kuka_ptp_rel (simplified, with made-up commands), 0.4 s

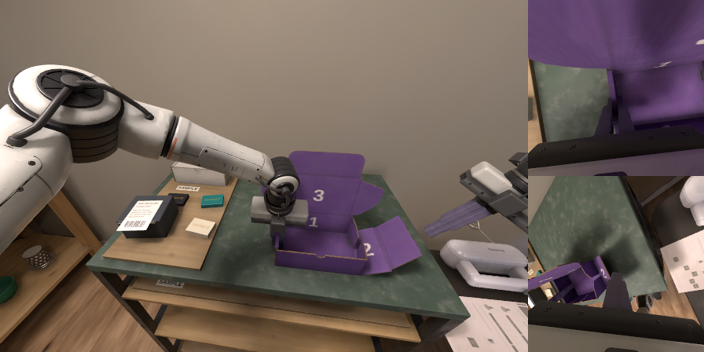R joints 99 65 -98 84 -65 77 -129, 521 -331 1008, 13 41 -90, -54 -74 -41, 0. L joints 109 6 -127 85 -77 56 -106, 519 28 903, 19 0 -98, 3 -100 0, 9. Torso joints 387. Base. Camera 156 13 1374, 81 12 -57, 15 -99 0

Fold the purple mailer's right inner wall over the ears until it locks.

R: PTP_REL {A1 -8.62, A2 1.95, A3 -0.50, A4 -4.06, A5 5.48, A6 -8.08, A7 -25.87}
L: PTP_REL {A1 -0.10, A2 -0.06, A3 -0.07, A4 -0.02, A5 -0.10, A6 -0.10, A7 0.08}
L: GRIP(4.9)
SET_torso({t1 1.2})
